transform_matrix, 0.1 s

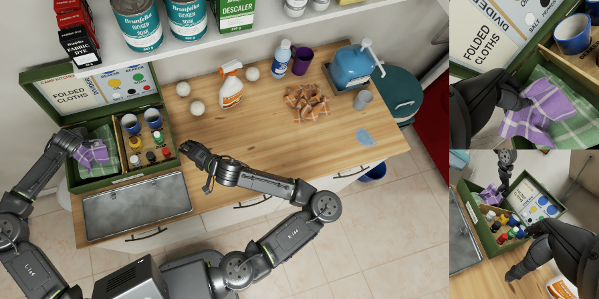R 464 -175 1073, 30 20 -93, 78 51 36, 81, tips 13 -11 103, 18 89 104, 4 89 105, -11 90 102, -23 88 86. L 656 180 1007, -11 8 -99, -99 3 11, 0, tips 13 -31 105, 18 -43 106, 4 -43 106, -11 -38 103, -23 -40 92. Base. Camera 88 -173 2077, 35 -11 -93, -29 -96 1
right matrix: -0.544 0.783 0.300 0.464 0.839 0.508 0.196 -0.175 0.001 0.358 -0.934 1.073; gripper: 0.081; thumb: 0.013 -0.011 0.103; index: 0.018 0.089 0.104; middle: 0.004 0.089 0.105; ring: -0.011 0.090 0.102; little: -0.023 0.088 0.086
left matrix: -0.038 -0.993 -0.112 0.656 -0.997 0.029 0.075 0.180 -0.071 0.115 -0.991 1.007; gripper: 0.000; thumb: 0.013 -0.031 0.105; index: 0.018 -0.043 0.106; middle: 0.004 -0.043 0.106; ring: -0.011 -0.038 0.103; little: -0.023 -0.040 0.092
base: 0.000 0.000 0.000

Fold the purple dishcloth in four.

right matrix: -0.545 0.783 0.300 0.464 0.839 0.508 0.197 -0.175 0.002 0.359 -0.933 1.074; little: -0.023 0.087 0.086
left matrix: -0.060 -0.985 -0.163 0.666 -0.996 0.048 0.073 0.180 -0.064 0.167 -0.984 0.995; thumb: 0.016 -0.058 0.092; index: 0.016 -0.028 0.099; middle: 0.004 -0.034 0.101; ring: -0.011 -0.038 0.102
